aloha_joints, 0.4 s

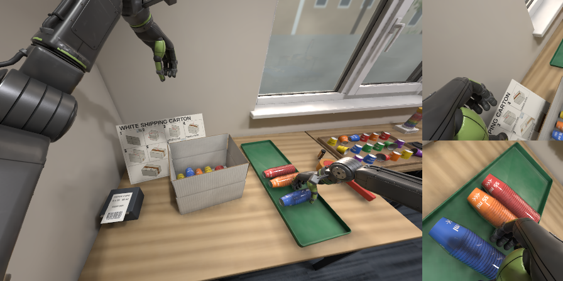R joints 72 81 -93 98 81 -47 7, 421 -441 50, -25 -6 -97, 95 20 -26, 66, tips 15 6 125, 21 87 125, 4 87 125, -12 88 121, -28 89 109. L joints 112 9 -59 40 71 -95 10, 619 93 503, -5 1 -100, -93 35 5, 46, tips 15 -16 124, 21 -77 125, 4 -77 125, -13 -78 122, -27 -80 109. Torso joints 416. Base. Head -5 38. Camera 110 -10 618, 79 -6 -61, -8 -100 0
[1.961, 0.160, -1.027, 0.700, 1.243, -1.659, 0.168, 0.48, 0.015, -0.016, 0.124, 0.021, -0.077, 0.125, 0.004, -0.077, 0.125, -0.013, -0.078, 0.122, -0.027, -0.080, 0.109, 1.257, 1.416, -1.629, 1.708, 1.411, -0.826, 0.129, 0.68, 0.015, 0.006, 0.125, 0.021, 0.087, 0.125, 0.004, 0.087, 0.125, -0.012, 0.088, 0.121, -0.028, 0.089, 0.109, 0.416, 0.000, 0.000, 0.000, -0.082, 0.659]

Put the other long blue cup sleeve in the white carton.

[1.961, 0.161, -1.027, 0.701, 1.243, -1.659, 0.168, 0.48, 0.015, -0.016, 0.124, 0.021, -0.078, 0.126, 0.004, -0.077, 0.126, -0.013, -0.078, 0.122, -0.027, -0.080, 0.109, 1.220, 1.394, -1.643, 1.683, 1.393, -0.774, 0.138, 0.69, 0.015, 0.006, 0.125, 0.021, 0.087, 0.125, 0.004, 0.087, 0.125, -0.012, 0.088, 0.121, -0.028, 0.090, 0.109, 0.416, 0.000, 0.000, 0.000, -0.083, 0.659]
